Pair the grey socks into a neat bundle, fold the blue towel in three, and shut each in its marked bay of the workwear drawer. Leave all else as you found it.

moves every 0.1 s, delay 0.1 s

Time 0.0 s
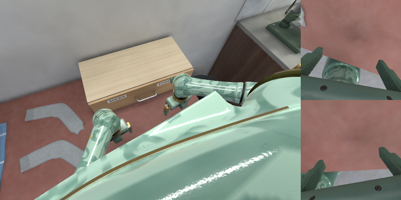C562 R535675330500600501586500552110e595592299 L467673291501600500585500552110e450611221 E468562

hold
E510497
E536489
E568478
E594470
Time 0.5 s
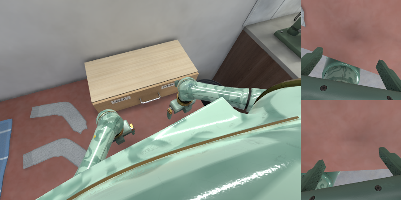C561 R543675326500600501589500545110e600593291 L471674293501600500589500545110e449611225 E473561

E602467
E590472
E560481
hold
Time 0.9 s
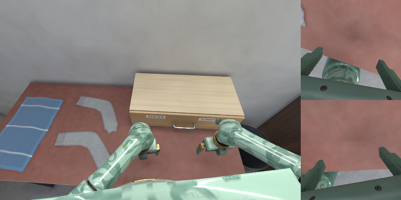C553 R576678301500600501600500506110e614595246 L498676299500600499600500506110e450614244 E496553

hold
hold
hold
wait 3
Le495500506
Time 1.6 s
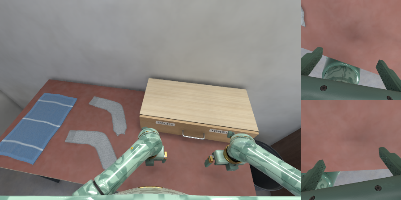C552 R581678295500600501600500499110e615595238 L502677299500600499600500499110e451614248 E500552

Le489499512
Le488498512
hold
hold
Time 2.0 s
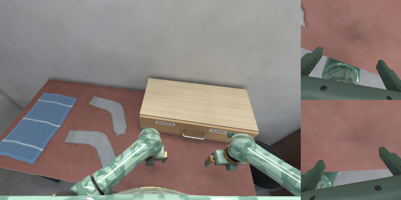C552 R581678295500600501600500499110e615595238 L502677299500600500600500499110e448614251 E500552

hold
hold
B499503498
B499508494
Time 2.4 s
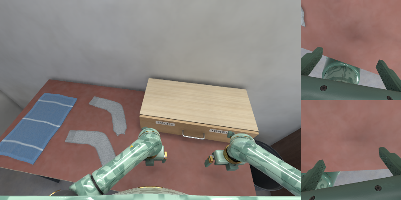C552 R581678295500600501600500499110e615595238 L502677299500600499600500499110e447614252 E500552

B498514490
B497519487
B496525483
B495530480
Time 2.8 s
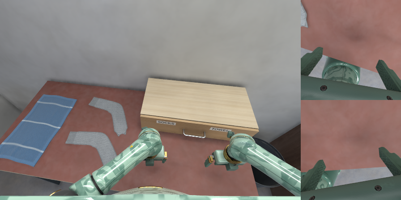C552 R581678295500600501600500499110e615595238 L502677298500600499600500499110e447614252 E500552

B495534477
B494538473
B494542470
B493546468
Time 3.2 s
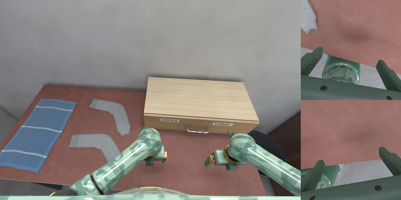C552 R581678295500600501600500499110e615595238 L502677299500600499600500499110e447614252 E500552

B493548467
B493550466
B493552465
B493551465
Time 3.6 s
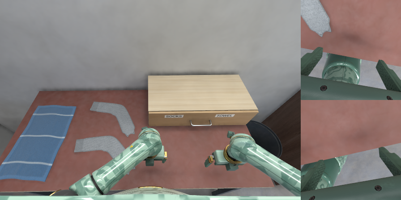C552 R581678295500600501600500499110e615596238 L502677299500600499600500499110e447614252 E500552

B493552464
B493551464
B493550465
B493549467
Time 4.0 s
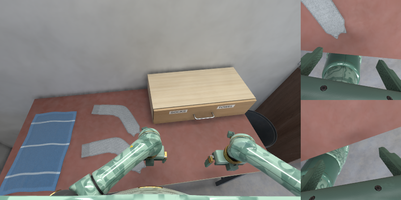C552 R581678295500600501600500499110e613596236 L502677299500600499600500499110e445614252 E500552

B493546469
B493542471
B494539473
R501500500 B495535475
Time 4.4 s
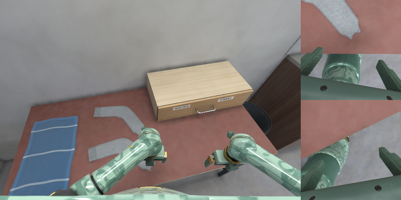C552 R581678295500600501600500499110e614595236 L503677299501600499600499499110e446614252 E500552

B495530479
B496526482
B497521486
B498515489
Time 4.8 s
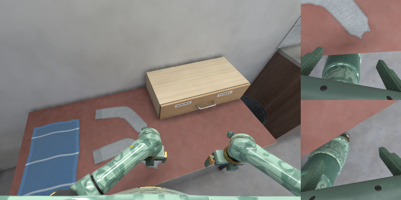C552 R581678295500600501600500499110e615596237 L503677299501600499600499499110e447614252 E500552

B498509494
hold
hold
hold
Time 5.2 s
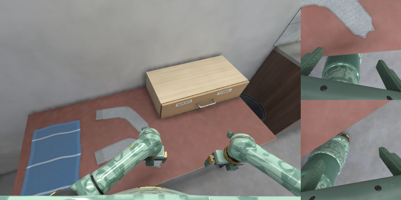C552 R581678295500600501600500499110e615595238 L503677299501600499600499499110e448614252 E500552

hold
hold
hold
L499501501500501500500
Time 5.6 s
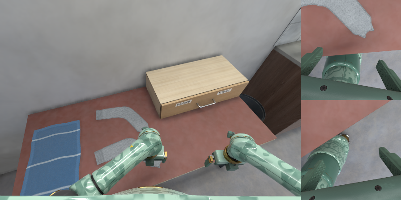C552 R581678295500600501600500499110e615595238 L502677299500600499600500499110e448614252 E500552

L498506504499504499500e493497512
L492512508497507498500e485494524
L481518514495509499500e478490534
L467521522494508499500e472484542
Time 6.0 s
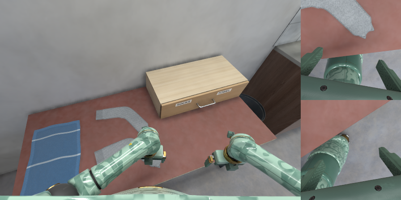C552 R581678295500600501600500499110e615596238 L500681301502600496600498492110e442611261 E500552

L451519532494504500500e467476546
L434514544495499501500e464469547
L421505554498493501500e463464544
L414494561501488501500e464461538
